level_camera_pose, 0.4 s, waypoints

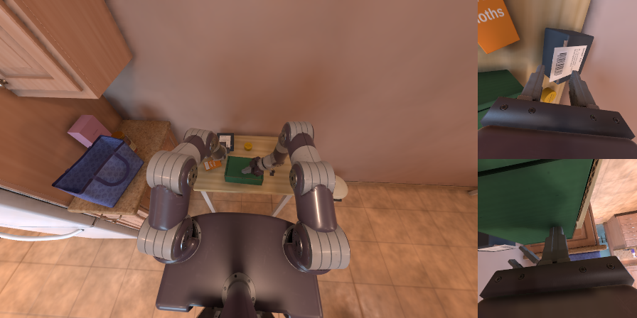R 33 821 441, -70 71 7, -8 1 -100, 0. L -98 811 604, 2 72 70, 2 -70 72, 45. Base. Camera 922, 0 84 54, 100 0 0
R508705360430571507492501400000 L476703401502572570502430572045 B500500500

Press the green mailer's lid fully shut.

R508707359431572506497506400000 L475703401
